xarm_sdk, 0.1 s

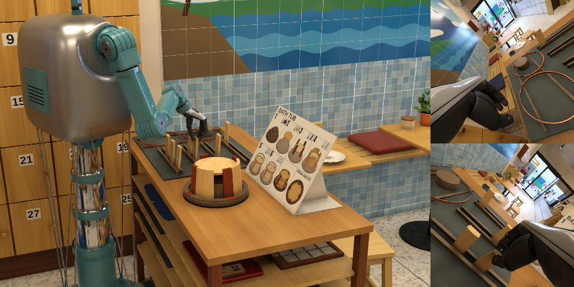R 429 -160 121, -3 1 -100, 93 -38 -3, 8, tips 15 34 125, 22 57 126, 4 56 126. L 450 266 176, 0 0 -100, -99 15 0, 20, tips 15 -29 125, 21 -64 126, 4 -64 125. Base. Camera -1007 -1823 864, 64 69 -33, 73 -68 -1
right.set_servo_cartesian([429.2, -159.9, 120.7, -178.1, 0.2, 68.0])
right.set_gripper_position(69)
right.move_thumb(15.4, 33.7, 125.2)
right.move_index(21.7, 56.9, 125.8)
right.move_middle(3.6, 56.1, 126.4)
left.set_servo_cartesian([450.0, 265.7, 176.4, -179.9, 0.0, -98.3])
left.set_gripper_position(175)
left.move_thumb(15.0, -29.4, 124.8)
left.move_index(20.9, -64.1, 125.5)
left.move_middle(3.8, -64.1, 125.4)
base.move(0.0, 0.0, 0.0)

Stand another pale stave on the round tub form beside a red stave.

right.set_servo_cartesian([429.1, -160.0, 120.1, -178.1, 0.2, 68.0])
right.set_gripper_position(0)
right.move_thumb(16.4, 46.7, 120.2)
right.move_index(20.7, 50.9, 122.8)
right.move_middle(4.6, 52.1, 123.4)
left.set_servo_cartesian([450.2, 265.5, 176.6, -180.0, 0.0, -98.3])
left.set_gripper_position(174)
left.move_thumb(15.1, -29.1, 124.9)
left.move_index(20.9, -64.3, 125.5)
left.move_middle(3.8, -63.9, 125.4)
base.move(-0.1, -0.2, 0.0)
